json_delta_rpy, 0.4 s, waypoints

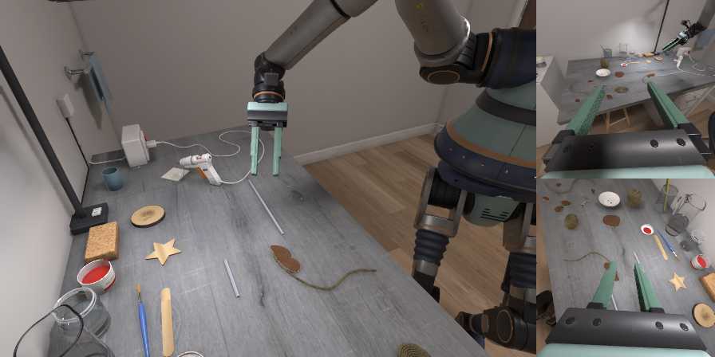R 386 -532 202, 69 21 -69, 34 -94 5, 32. L 421 86 290, 38 -89 -26, -89 -42 15, 80. Camera 832 -319 507, -76 -35 -55, -39 92 -5

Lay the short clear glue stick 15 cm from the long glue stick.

{"right": {"position": {"x": 109.7, "y": -29.4, "z": -107.3}, "rotation": {"roll": -12.7, "pitch": 10.9, "yaw": 19.5}}, "left": {"position": {"x": 0.0, "y": -0.1, "z": 0.0}}}
